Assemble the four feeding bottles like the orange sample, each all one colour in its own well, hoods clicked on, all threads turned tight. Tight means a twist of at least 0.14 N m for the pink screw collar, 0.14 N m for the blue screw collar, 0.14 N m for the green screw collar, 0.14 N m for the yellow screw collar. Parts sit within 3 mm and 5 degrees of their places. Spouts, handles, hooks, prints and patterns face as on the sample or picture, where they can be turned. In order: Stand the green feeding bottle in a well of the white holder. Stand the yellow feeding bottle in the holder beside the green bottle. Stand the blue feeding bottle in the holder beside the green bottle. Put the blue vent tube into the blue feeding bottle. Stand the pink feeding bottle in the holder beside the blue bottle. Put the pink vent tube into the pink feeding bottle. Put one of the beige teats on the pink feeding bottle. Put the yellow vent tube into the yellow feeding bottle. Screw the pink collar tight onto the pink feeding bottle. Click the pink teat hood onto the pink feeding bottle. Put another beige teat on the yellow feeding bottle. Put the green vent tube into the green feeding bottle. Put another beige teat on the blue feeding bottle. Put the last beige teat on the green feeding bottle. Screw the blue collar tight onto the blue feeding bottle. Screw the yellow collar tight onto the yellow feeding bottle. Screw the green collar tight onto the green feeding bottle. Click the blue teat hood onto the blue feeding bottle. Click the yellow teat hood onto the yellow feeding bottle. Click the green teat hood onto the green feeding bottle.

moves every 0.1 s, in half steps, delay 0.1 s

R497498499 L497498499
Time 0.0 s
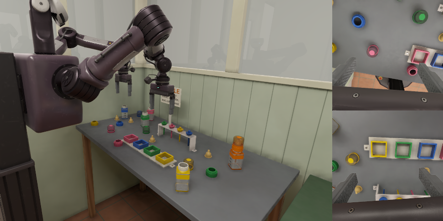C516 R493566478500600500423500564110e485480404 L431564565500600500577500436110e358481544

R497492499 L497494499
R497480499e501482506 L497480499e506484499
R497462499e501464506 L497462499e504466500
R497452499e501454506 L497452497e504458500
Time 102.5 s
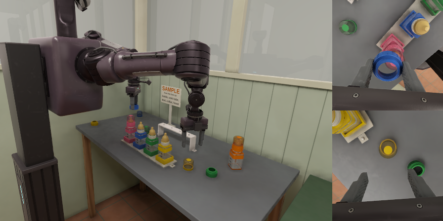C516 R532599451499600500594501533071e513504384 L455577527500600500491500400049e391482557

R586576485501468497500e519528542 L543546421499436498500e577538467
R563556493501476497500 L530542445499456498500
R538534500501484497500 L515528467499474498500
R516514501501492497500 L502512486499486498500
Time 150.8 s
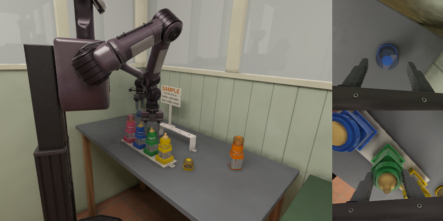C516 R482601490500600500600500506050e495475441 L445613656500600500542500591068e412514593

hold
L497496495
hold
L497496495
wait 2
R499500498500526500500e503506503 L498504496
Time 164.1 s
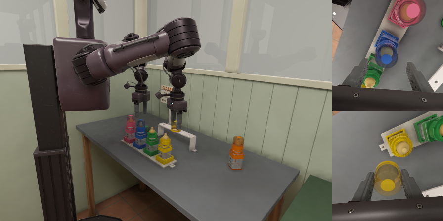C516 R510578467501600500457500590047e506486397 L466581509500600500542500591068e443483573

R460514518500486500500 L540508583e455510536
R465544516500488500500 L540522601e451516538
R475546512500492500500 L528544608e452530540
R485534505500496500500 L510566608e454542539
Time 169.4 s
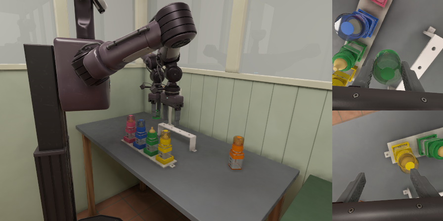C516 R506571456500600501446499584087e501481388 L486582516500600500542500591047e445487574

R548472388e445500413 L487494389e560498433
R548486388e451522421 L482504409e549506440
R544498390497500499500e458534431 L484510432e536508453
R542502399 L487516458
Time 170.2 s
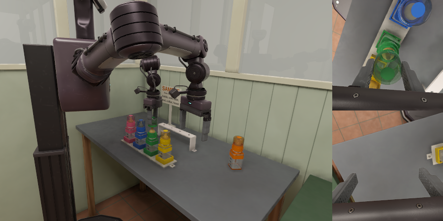C516 R523568414500600501446499584110e480489356 L483584489500600500542500591047e461487554

hold
hold
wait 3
R497498503 L497500503
hold
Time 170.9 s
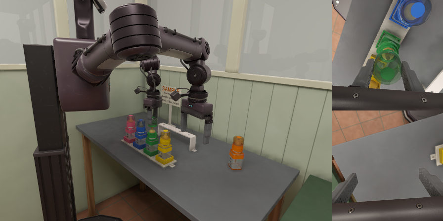C516 R524569413500600500446500584110e480490355 L483584489500600500542500591047e461487554

hold
hold
L496510502
L495520503
L495526503
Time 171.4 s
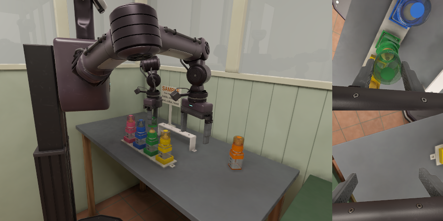C516 R524569413500600500446500584110e480490355 L483585489500600500542500591047e461488554

L497528503
L496526502
L498522501
L498518501
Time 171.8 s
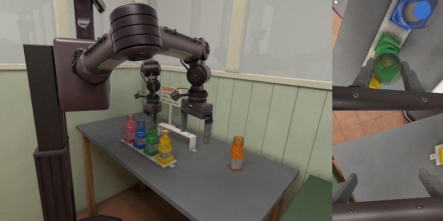C516 R524569413500600500446500584110e480490355 L482591490500600500542500591047e462491554

L496514502
L498514501
L498516501
L496524502
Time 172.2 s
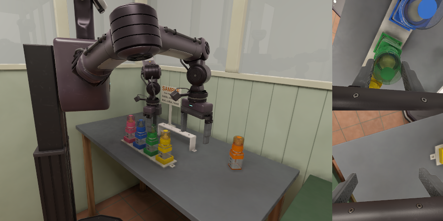C516 R524569413500600500446500584110e480490355 L482594490500600500542500591047e463493554

L496528502
R501498502 L496528502
hold
hold
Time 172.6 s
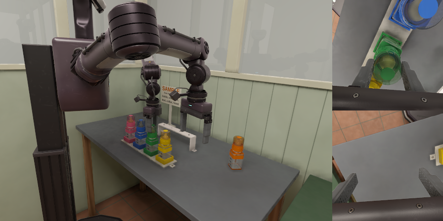C516 R523569413500600500446500584110e480489355 L483594490501600500543500590048e464494553

hold
L495516503498498501516
L495506503
L495502503501500502500
L495500503
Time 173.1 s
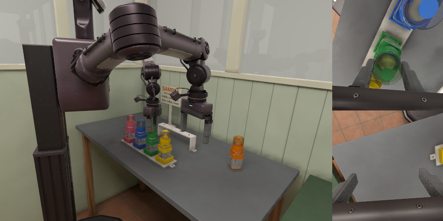C516 R524569413500600500446500584110e480490356 L483594490501600499542500591047e463494554

hold
L496496502
L496488502
L498478501
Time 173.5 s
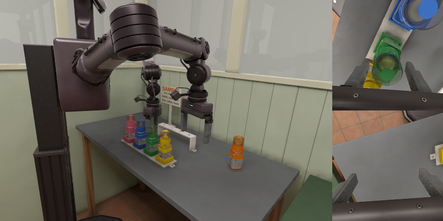C516 R524569413500600500446500584110e480490355 L482595490500600500542500591063e463494554

L498462501
L496444506500500500540
L493432523500500500540e470454520
L492426541500500500540e452432529
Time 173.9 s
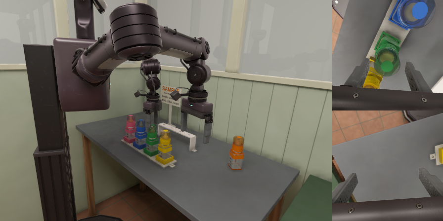C516 R524569413500600500446500584110e480490355 L482586490500600500542500591063e461489555

L490426564500500500540e437438544
L488432580500500500534e427460558
L487452583e430474554
L490474573e438474537
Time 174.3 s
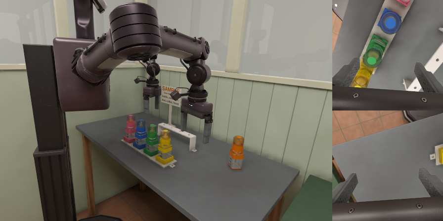C516 R524569413500600500446500584110e480490355 L481570503500600500542500591105e447477565

L492496550e461484520
L494510529
L496508515
hold
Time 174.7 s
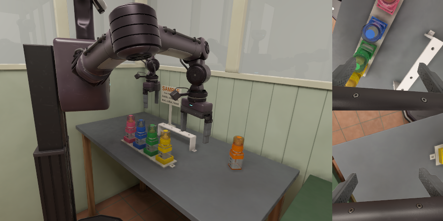C516 R524569413500600500446500584110e480490355 L479568515500600500542500591110e437474572

L498500501
hold
hold
hold
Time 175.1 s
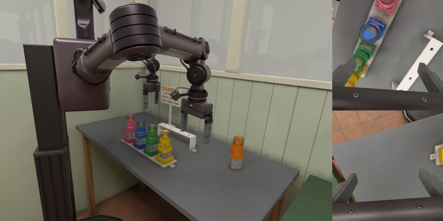C516 R524569413500600500446500584110e480490355 L479569515500600500542500591110e437474572

hold
hold
hold
hold
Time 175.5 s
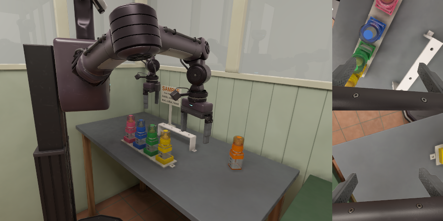C516 R524569413500600500446500584110e480490355 L479569515500600500542500591110e437474572

hold
hold
hold
hold
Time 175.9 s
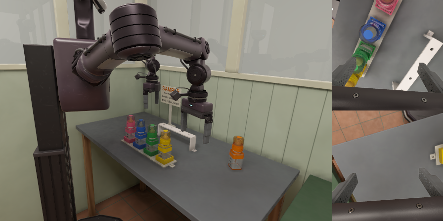C516 R524569413500600500446500584110e480490355 L479569515500600500542500591110e437474572

done
